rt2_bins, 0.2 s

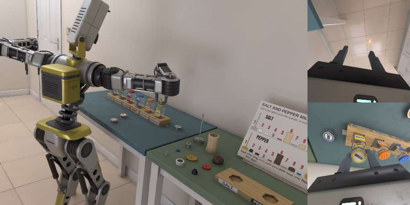R 400 -331 148, 25 4 -97, -17 99 0, 45. L 215 594 163, 0 0 -100, -74 67 0, 63. Base. Camera -984 -1035 644, 83 45 -32, 50 -86 10

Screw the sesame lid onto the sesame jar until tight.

0 126 127 121 129 127 130 176 128 128 128 128 128 128 108 128 128 128
